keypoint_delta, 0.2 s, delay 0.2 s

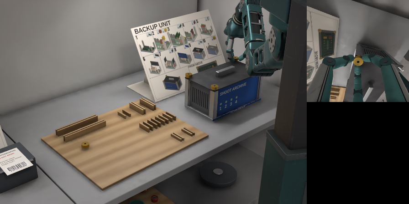R 321 674 1676, 0 100 0, 39 0 -92, 24, tips 0 -20 151, 19 11 151, -16 9 151. Base. Camera 816, 0 46 89, 100 1 0

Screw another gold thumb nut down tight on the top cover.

R501501501481500470522499529t500503499i495497498m504497498 B500500500
